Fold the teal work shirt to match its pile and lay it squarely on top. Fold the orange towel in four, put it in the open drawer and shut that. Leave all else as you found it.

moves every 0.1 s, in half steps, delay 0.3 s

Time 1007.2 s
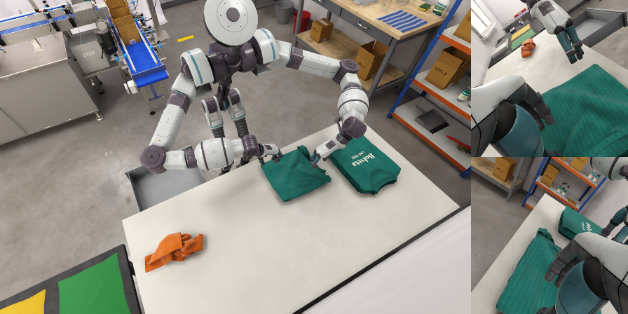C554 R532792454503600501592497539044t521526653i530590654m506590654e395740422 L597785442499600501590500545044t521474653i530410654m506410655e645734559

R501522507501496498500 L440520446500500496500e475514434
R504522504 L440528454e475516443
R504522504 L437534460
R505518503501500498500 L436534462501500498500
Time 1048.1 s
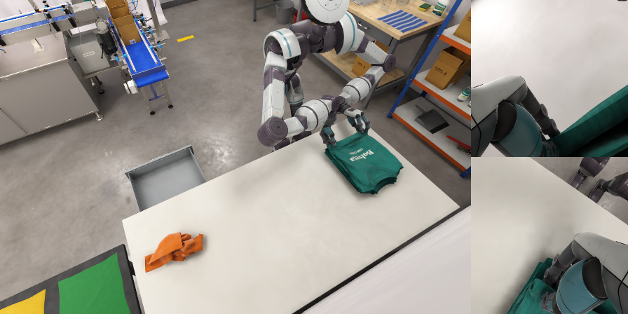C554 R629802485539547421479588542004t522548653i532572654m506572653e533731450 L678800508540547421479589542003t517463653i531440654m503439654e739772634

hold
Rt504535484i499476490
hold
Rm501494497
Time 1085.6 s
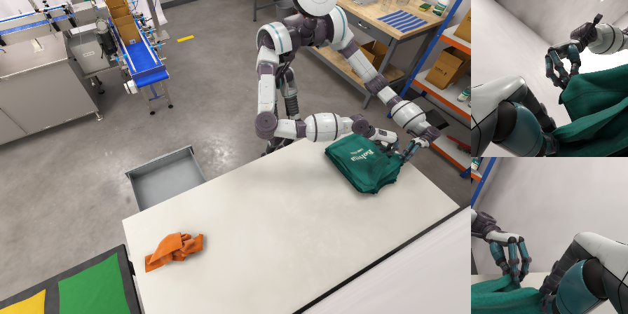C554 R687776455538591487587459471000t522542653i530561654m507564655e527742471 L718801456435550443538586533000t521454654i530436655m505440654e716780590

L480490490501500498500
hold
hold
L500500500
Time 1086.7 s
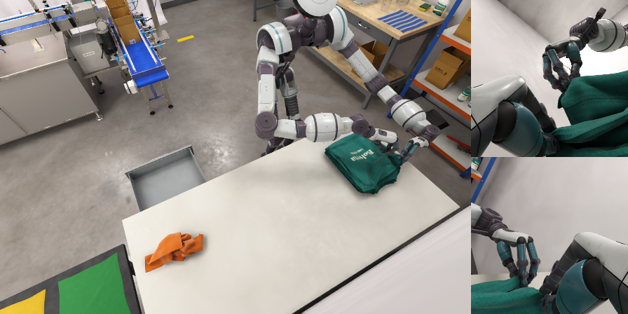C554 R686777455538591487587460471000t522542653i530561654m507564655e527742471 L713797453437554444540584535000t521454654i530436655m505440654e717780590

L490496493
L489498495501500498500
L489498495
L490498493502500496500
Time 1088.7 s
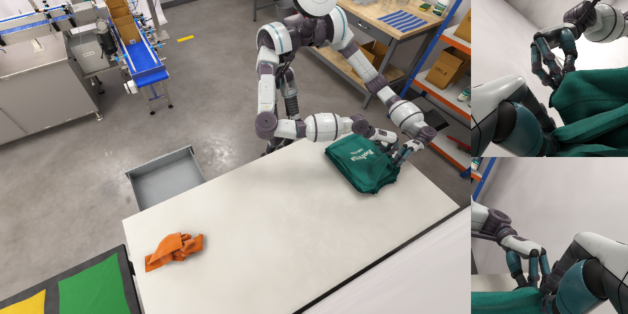C554 R686777455538591487587460471000t522542653i530561654m507564655e527742471 L703797447440561448545579540000t521454654i530436655m505441654e716779588

L493506496
L496504498
hold
hold
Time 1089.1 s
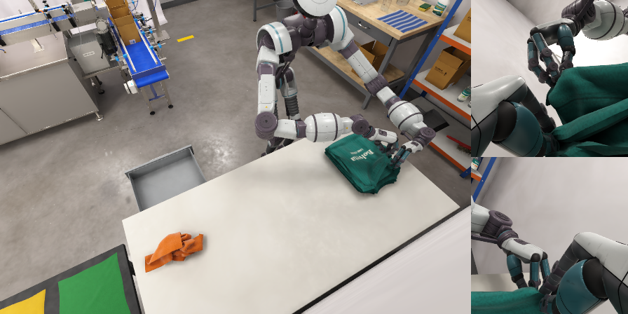C554 R686777455538591487587460471000t522542653i530561654m507564655e527742471 L701798446441562448546579541000t521454654i530436655m505441654e715779587

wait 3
Lt504466485i498523489m502507495
Lt502484493i499503498m501495499
Lt501504498i499490499m501486500
Lt500510500i499490499m500482501
Lt500514501i500486499m500483502
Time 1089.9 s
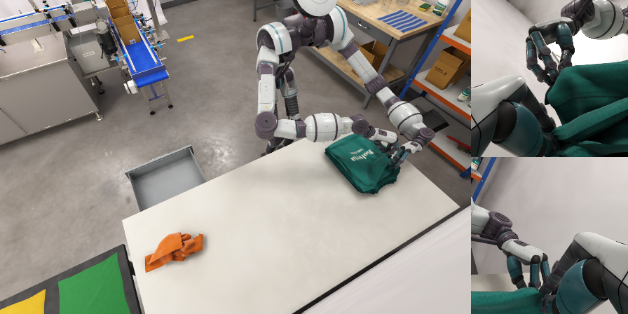C554 R686777455538591487587460471000t522542653i530561654m507564655e527742471 L701799446441562448546579541000t521454654i530436655m505440654e715780587

Lt500510501i500490500m500491501
Lt500503500i500495500m500498500
hold
Li500501500
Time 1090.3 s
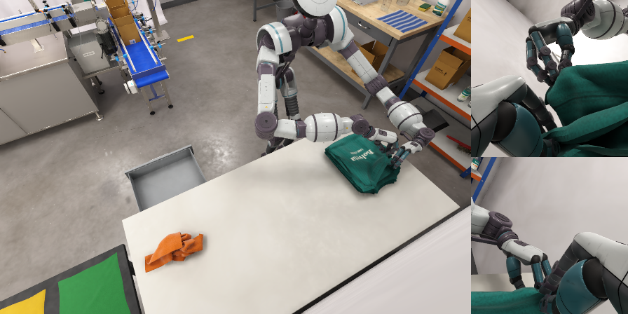C554 R686777455538591487587460471000t522542653i530561654m507564655e527742471 L701799446441562448546579541016t522460653i530425654m506423654e715780587

Li500501500
L498498499
hold
hold
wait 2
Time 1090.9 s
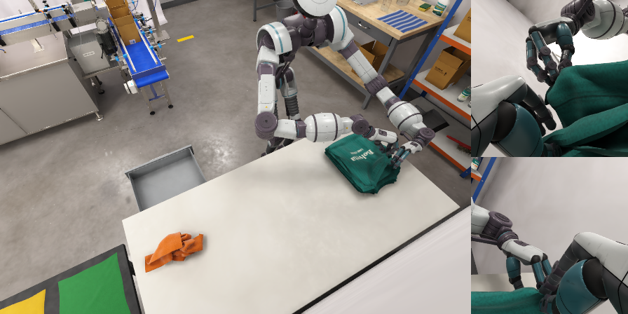C554 R686777455538591487587460471000t522542653i530561654m507564655e527742471 L700799446441562448546579541023t522464653i530421654m506420654e715780587

L499500497500498500500
hold
L500500500
hold
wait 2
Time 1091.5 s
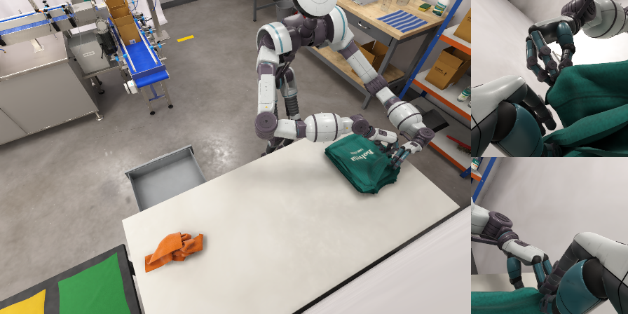C554 R686777455538591487587460471000t522542653i530561654m507564655e527742471 L700799445441562448546579541023t522464653i530421654m506420654e715780587

L501500498
L504500491
L510500480501500498500
L517498470501498498500
L523498467501496498500
L527498464501496498500
L528496462502496496500e500468455
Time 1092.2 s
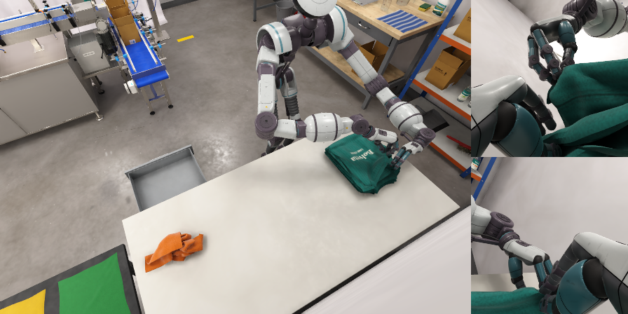C554 R686777455538591487587460471000t522542653i530561654m507564655e527742471 L701799444441562448546579541023t522464653i530421654m506420654e714779585

L527496464502496496500
L526494470502496496500
L521496479504496497500
L523492485504496496500
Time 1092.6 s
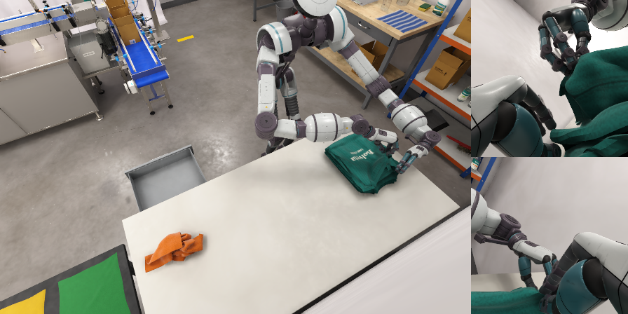C554 R686777455538591487587460471000t522542653i530561654m507564655e527742471 L706798436443563447546578543023t522464653i530421654m506420654e713774576

L528490494504498496500
L531486500504498496500
L538484510504498496500
L543484517505498494500
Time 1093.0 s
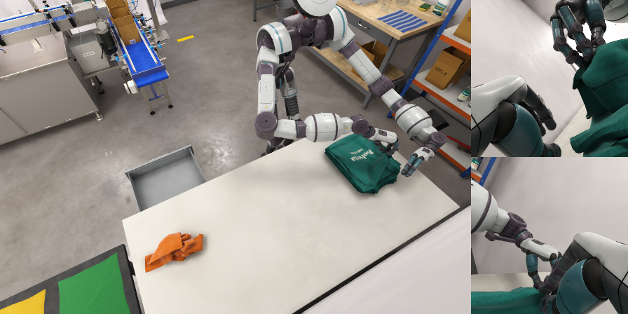C554 R686777455538591487587460471000t522542653i530561654m507564655e527742471 L711797431446565447546576546023t522463653i530421654m506420654e713769570

L548480520505498494500
L548480524504498496500
L549484527504498496500e530480521
L548486529504498496500e530480524
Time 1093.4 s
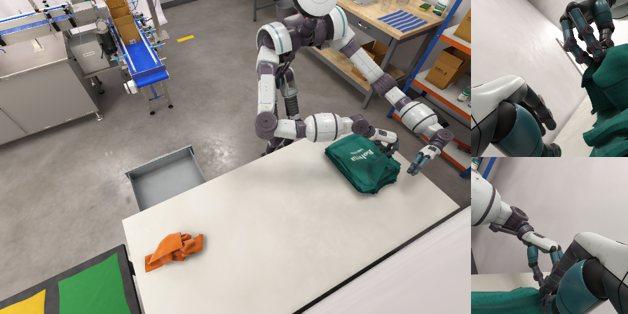C554 R686777455538591487587460471000t522542653i530561654m507564655e527742471 L720794433449569449549572549023t522463653i530421654m506420654e717764571

L546488529504498496500
L540490531504498496500
L534494530507500495500
L528496529508502493500
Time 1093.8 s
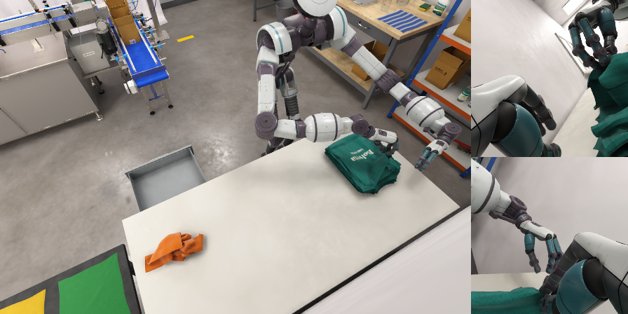C554 R686777455538591487587460471000t522542653i530561654m507564655e527742471 L730791439452572450550569552023t522463653i530421654m506420654e723761576

L525496530508502493500
L523500534509502491500
L521500539509502491500
L517498542508502493500
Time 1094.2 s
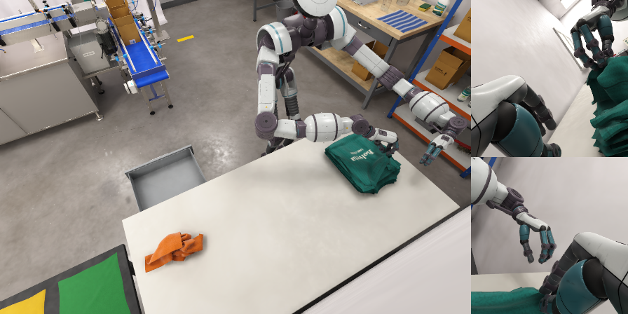C554 R686777455538591487587459471000t522542653i530561654m507564655e527742471 L736790444455576453553565554023t522463653i530421654m506420654e726759579

L513498545508502493500
L511498546508502493500e525488544
L509498545508502493500
L506500541508502493500
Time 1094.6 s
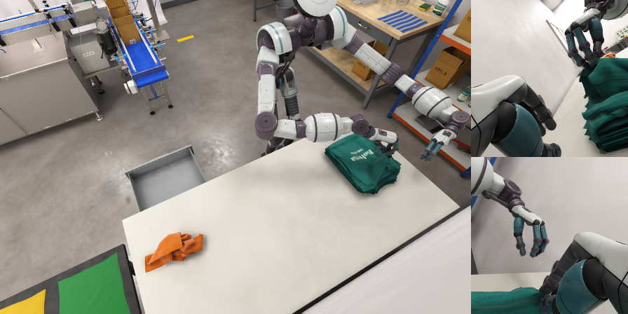C554 R686777455538591487587459471000t522542653i530561654m507564655e527742471 L741790452459581458557559558023t522463653i530421654m506420654e730758585

L504500533
L504498524504502497500
L502500514
hold
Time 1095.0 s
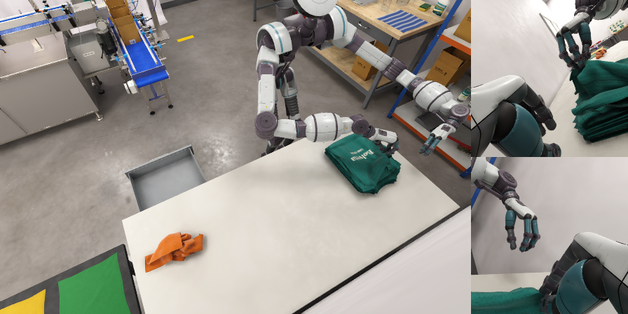C554 R686777455538591487587459471000t522542653i530561654m507564655e527742471 L743790461463585463561552560023t522463653i530421654m506420654e735756595

hold
hold
R504500500501500503500 L500500500501500498500
R512500499502500505500
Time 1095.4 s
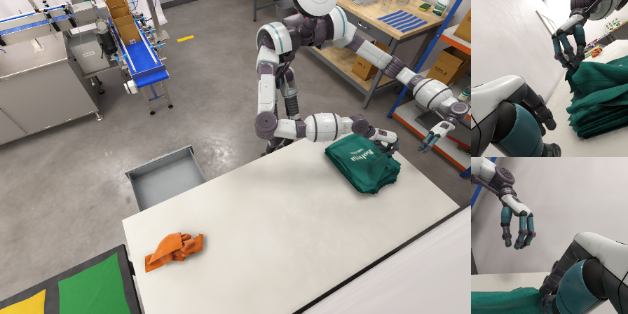C554 R686777455538591487587459471000t522542653i530561654m507564655e527742471 L743790465464586465562550560023t522463653i530421654m506420654e736756598

R519502498503500508500
R521504497503500508500 L500500500
R525506495504500511500
R529510496504500513500e545474491
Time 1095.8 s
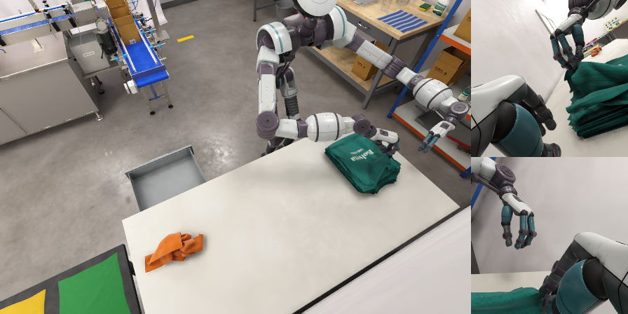C554 R688777455536592488588462471000t522542653i530561654m507564655e529741471 L743790465465587465562550561023t522463653i530421654m506420654e736755598

R529510496504500513500
R528512498504500513500
R527514495504500513500
R529514496504500513500
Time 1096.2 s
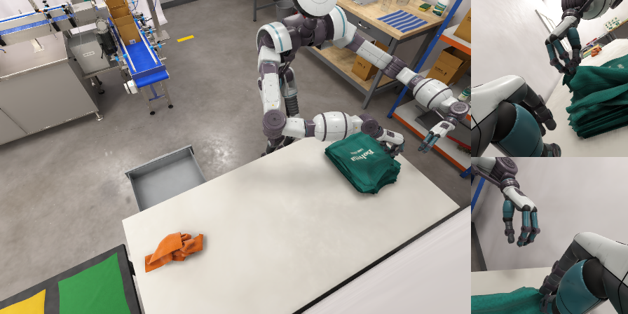C554 R693778454529595490590470470000t522542653i530561654m507564655e537738469 L743790465465587465562550561023t522463653i530421654m506420654e736755598

R529518496504500513500
R529520496503500513500
R529524496503500513500
R529526496504500513500
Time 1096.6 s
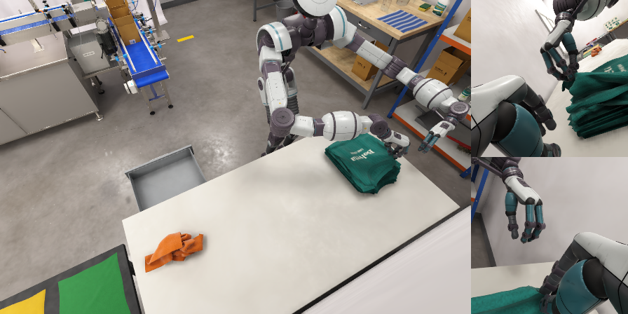C554 R698782454520598494593479469000t522542653i530561654m507564655e546734469 L743790465465587465562550560023t522463653i530421654m506420654e736755598

R528530498505500512500
R523532498505500512500e546494507
R514536498504500511500
R508532497502500510500
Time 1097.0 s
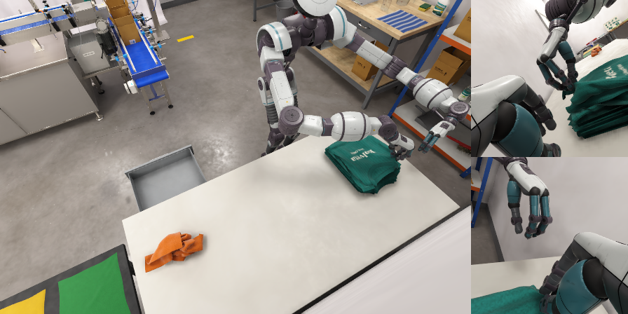C554 R704787453510599497594489469000t522542653i530561654m507564655e557733470 L743790465465587465562550560023t522463653i530421654m506420654e736755598

R504534502501500507500
R502530501502500505500
R499526502500500504500
R500520500
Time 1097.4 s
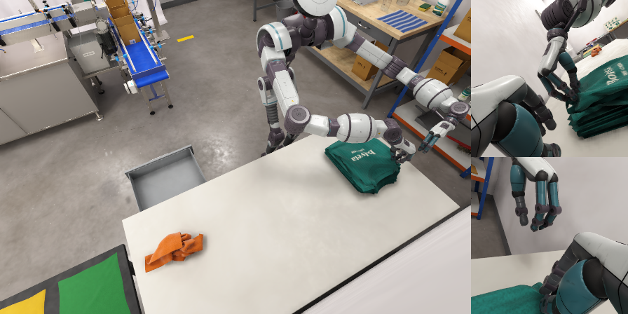C554 R706795453503600500595497469000t522542653i530561654m507564655e565733471 L743790465465587465562550560023t522463653i530421654m506420654e736755598

R499512502
hold
hold
R500500500502500501500
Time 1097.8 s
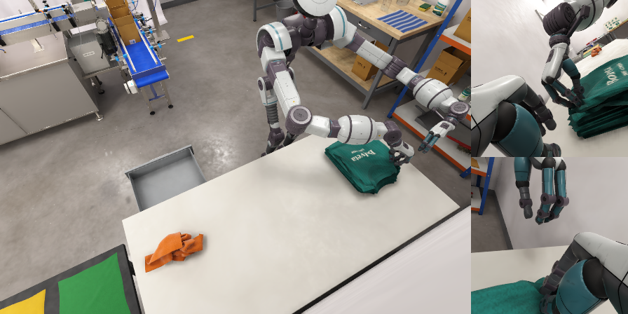C554 R706799453501600500595499469000t522542653i530561654m507564655e567735472 L743790465465587465562550560023t522463653i530421654m506420654e736755598

hold
hold
hold
hold
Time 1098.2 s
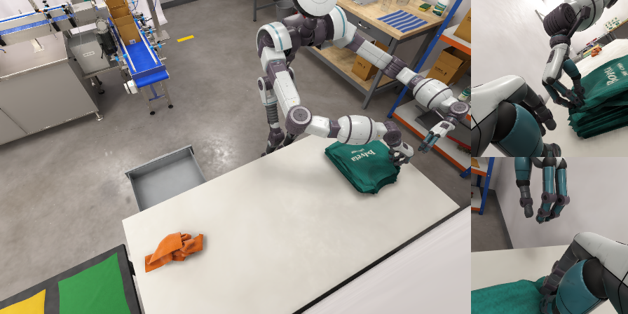C554 R706799453500600500595500469000t522542653i530561654m507564655e567735472 L743790465465587465562550560023t522463653i530421654m506420654e736755598

R500502500
R500504500
R500506500
hold
R500504500
R500504500
hold
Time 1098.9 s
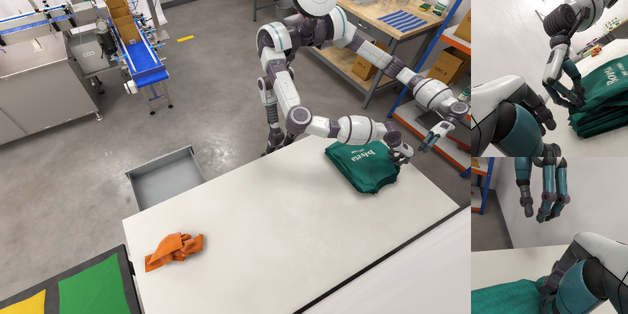C554 R706800453500600500595500469000t522542653i530561654m507564655e567735472 L743790465465587465562550560023t522463653i530421654m506420654e736755598

hold
R500504500
hold
R500504500
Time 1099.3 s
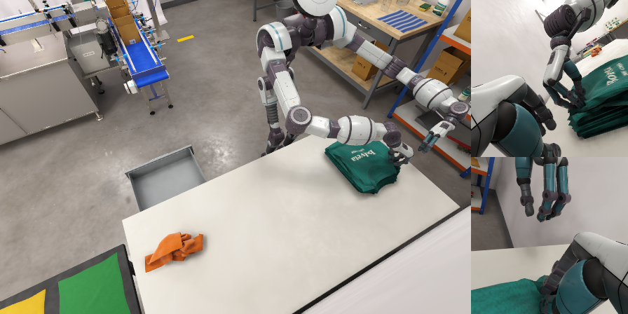C554 R706800453500600500595500469000t522542653i530561654m507564655e567736472 L743790465465587465562550560023t522463653i530421654m506420654e736755598

R501502498
hold
hold
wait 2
Rt504533487i498481491m499491494
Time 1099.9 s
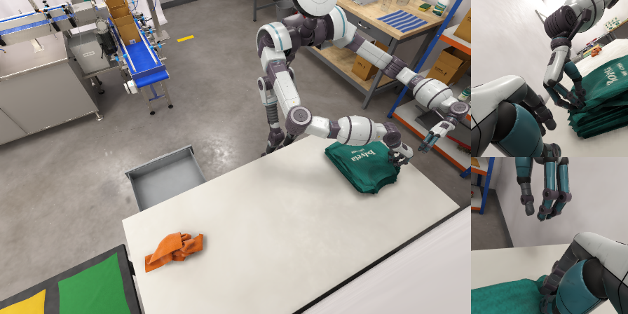C554 R706801453500600500595500469000t522542653i530561654m507564655e567736473 L743790465465587465562550560023t522463653i530421654m506420654e736755598

Rt502515495i500499499m499504498
Rt500496499i499517500m499517500
Rt499489500i500522500m500518500
Rt500485501i498523499m500518500
Rt500486501i499513500m500508500
Rt500490500i499504500
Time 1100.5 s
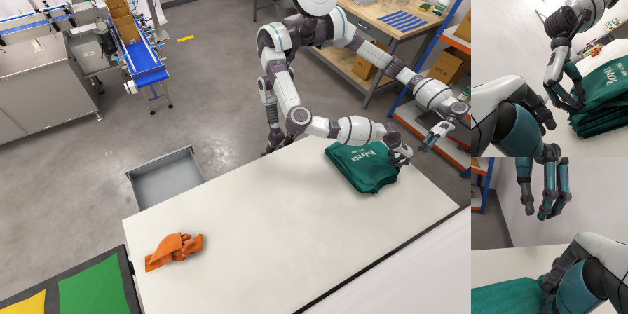C554 R706801453500600500595500469014t522541652i530573654m506577654e567736473 L743790465465587465562550560023t522463653i530421654m506420654e736755598

Ri500499500m500499500
R500502500m500499500
Rt500502500
R500504500t501511499i500496499m500498500
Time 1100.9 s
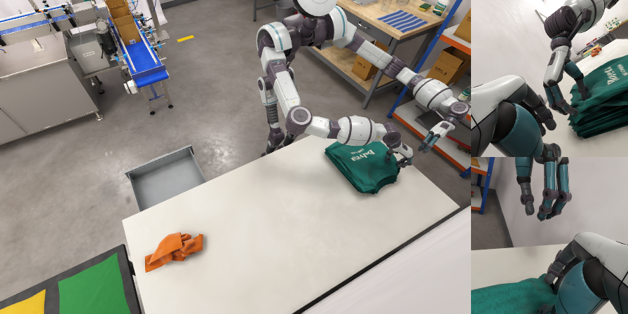C554 R706801453500600500595500469037t521528653i529586654m506585654e567736473 L743790465465587465562550560023t522463653i530421654m506420654e736755598

R500504500t501520497i500491498m500496499
R500504500t502525494i500487497m500494498
R502504501t501517496
Rt501505499i500496500m500497500
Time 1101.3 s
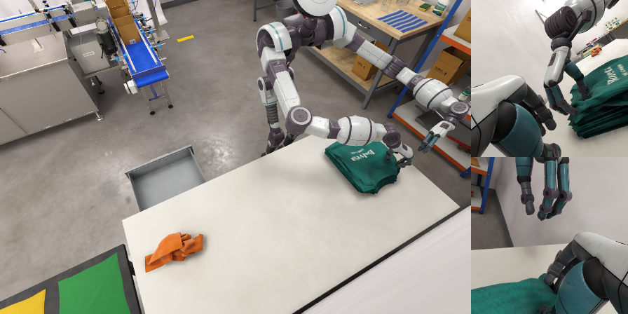C554 R706801453500600500595500469031t522532652i529583654m506584654e567736473 L743790465465587465562550560023t522463653i530421654m506420654e736755598

R500504500t500496502i500502501
Rt500494502
R500504500t499494502i500503501
R500504500t499495502m500500501
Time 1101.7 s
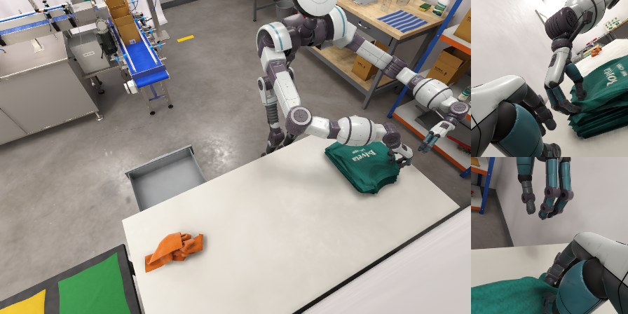C554 R706802453500600500595500469007t522549649i530573652m506578653e567737473 L743790465465587465562550560023t522463653i530421654m506420654e736755598

Rt499495502i500502501
Ri500502501
hold
Rt500497501
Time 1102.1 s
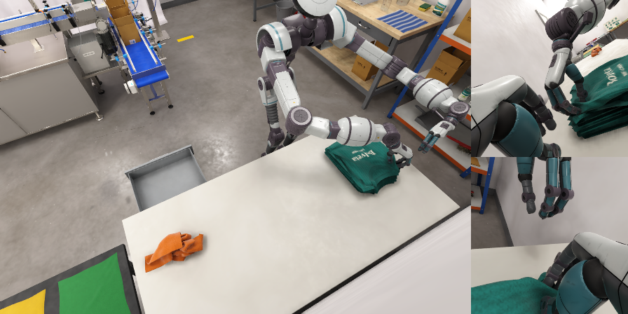C554 R706802453500600500595500469015t522542652i530577654m506578654e567737473 L743790465465587465562550560023t522463653i530421654m506420654e736755598

hold
Rt500497501
R500500500
R500490500
R500478500
R498462499
R497450501
R496446503498502499500t500498500i500501500m500501500
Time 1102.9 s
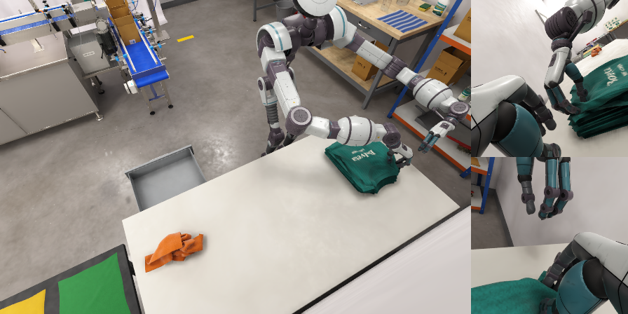C554 R706801453500600500595500469018t521540653i530578654m506578654e567737473 L743790465465587465562550560023t522463653i530421654m506420654e736756598

R495448502t500494500i500505500m500504500
R490452502499504502500t500493500i500506500m500506500e489470490
R485456499e487470491
R479460501502504501500e480476490
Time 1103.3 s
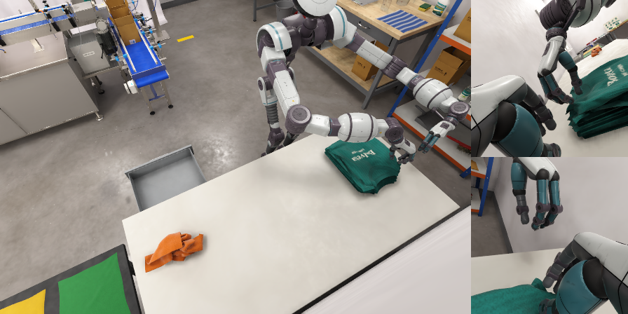C554 R705792453501600500595499468020t521538653i530578654m506579654e566733471 L743790465465587465562550560023t522463653i530421654m506420654e736755598

R474460498500506500500e473480491
R467462499500506500500e467482490
R462462499500506500500e462482490
R457466501e458484490
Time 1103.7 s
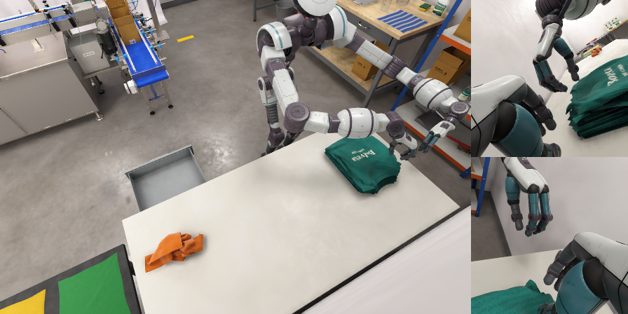C554 R702783453500600500594500465032t521532653i530584654m506584654e563728470 L743790465465587465562550560023t522463653i530421654m506420654e736755598

R452466498502504501500e453484490
R445466497502506501500e446482491
R439470497500506500500e444484492
R435472497500504500500e436486493
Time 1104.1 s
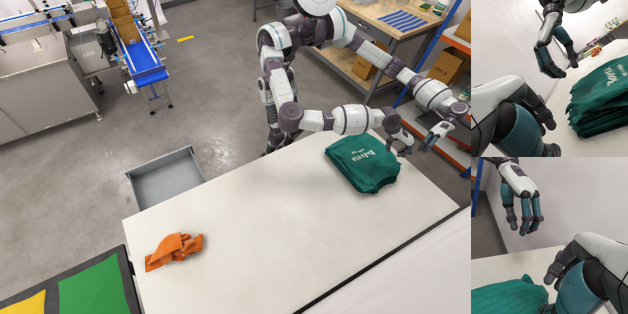C554 R693774453500600499592499462032t521532653i530584654m506584654e553723467 L743790465465587465562550560023t522463653i530421654m506420654e736755598

R430474497502504501500e433488496
R425478498502506501500e429488498
R421478497
R414484497502504501500
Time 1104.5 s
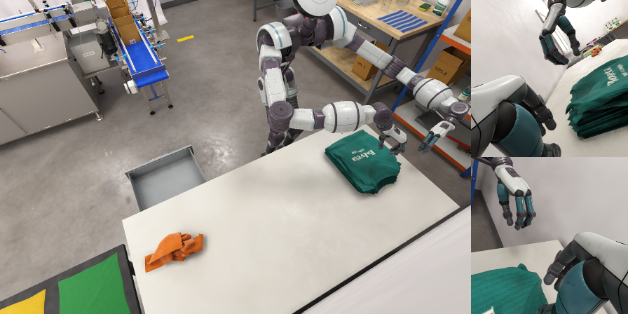C554 R679769453501600499591499458032t521532653i530584654m506584654e540721466 L743790465465587465562550560023t522463653i530421654m506420654e736756598

R411486496502506501500
R412490497
R417494497499504502500e423488511
R430498497501504503500
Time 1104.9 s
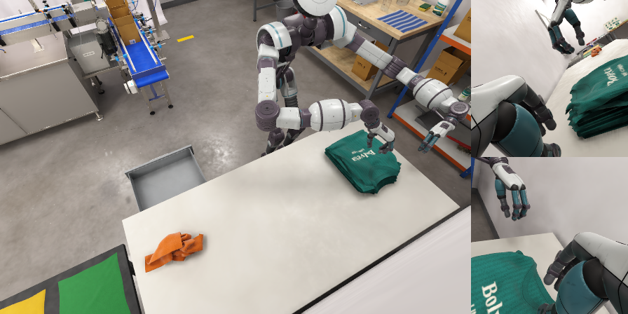C554 R662765452501600500589499455032t521532653i530584654m506584654e523719467 L743790465465587465562550560023t522463653i530421654m506420654e736755598

R445498497
R470498498
R487500500
R500502500500500500500
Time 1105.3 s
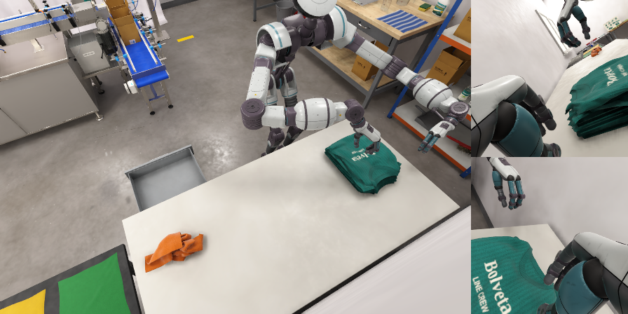C554 R649764451500600499588500452032t521532653i530584654m506584654e511718468 L743790465465587465562550560023t522463653i530421654m506420654e736756598

hold
hold
R499500502498502499500 L493490505500494500500
R498502504497504496500 L486478511503486499500
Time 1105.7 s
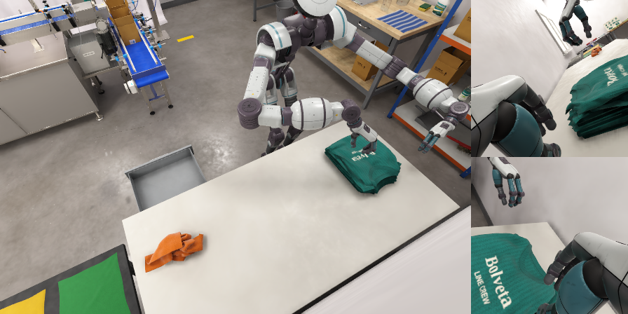C554 R646764451500600500588500452032t521532653i530584654m506584654e507718469 L743790465465587465562550560023t522463653i530421654m506420654e736756598

R498504508496508494500 L478466518503478499500
R498504508496508494500 L471458522503472499500
R496508507495510493500 L462454526504468497500
R496510507494512490500 L455454527505464498500
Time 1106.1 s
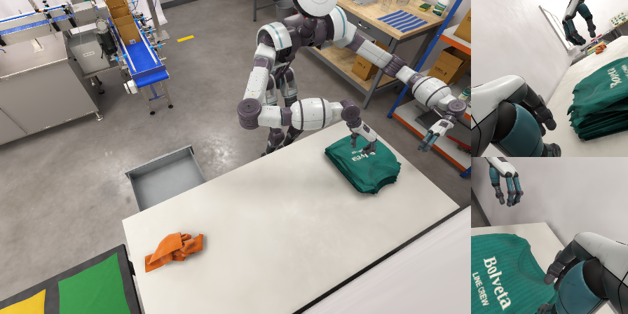C554 R646764452502600498587498451032t521532653i530584654m506584654e507718470 L742787466467587464558549565023t522463653i530421654m506420654e737756602

R496512512494512490500 L449460526505464498500e529452586
R496512512494510490500 L447466525504464497500
R497512510493510492500 L449474526504464497500
R497514510495512493500 L447484525503464499500e513466551
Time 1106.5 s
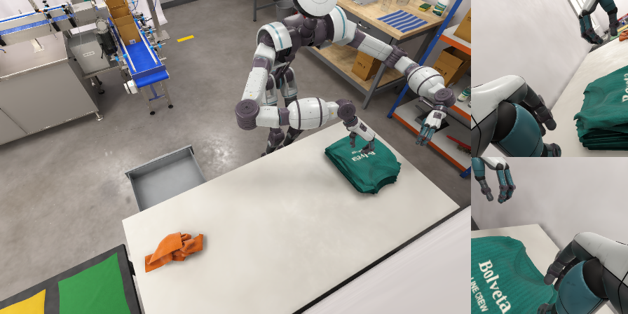C554 R646766453508600494583491444032t521532653i530584654m506584654e504721471 L734778471478589461542545579023t522463653i530421654m506420654e743752619

R497514510494514490500 L446492522502466501500e500496540
R496514512490516488500 L445500522500468500500e494516530
R495516511487516489500 L443502521498466499500e489530521
R496520513486518488500 L437504520498464499500e483546512
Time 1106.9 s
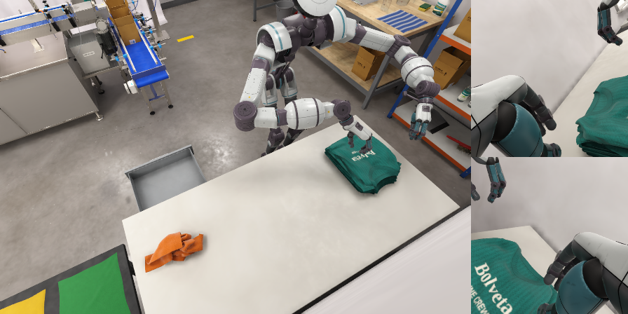C554 R645768455513599490577484439032t521532653i530584654m506584654e502725472 L724774476490591459522542588023t522463653i530421654m506420654e747741632

R496520513486520488500 L430502519498464499500e474564498
R496522516486520488500 L428506518498462499500e467576486
R495524515486518488500 L429510516498464499500
R496522513486516488500 L433512514500466500500
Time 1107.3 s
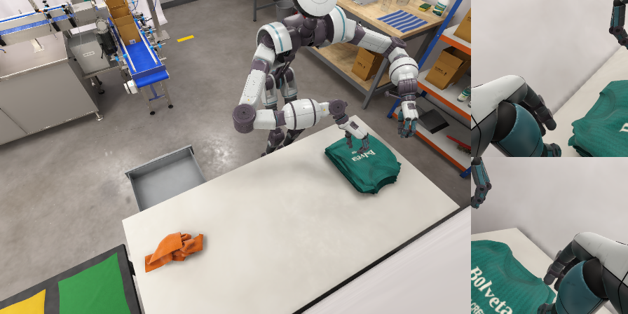C554 R645771457519596479567472431032t521532653i530584654m506584654e500731474 L712774480500590457500543590023t522463653i530421654m506420654e745747637

R496520512489514490500e507528508 L443512512500472500500
R497516510492512494500 L453514510501476498500
R499510506495508497500 L470510505501484498500
L486506502
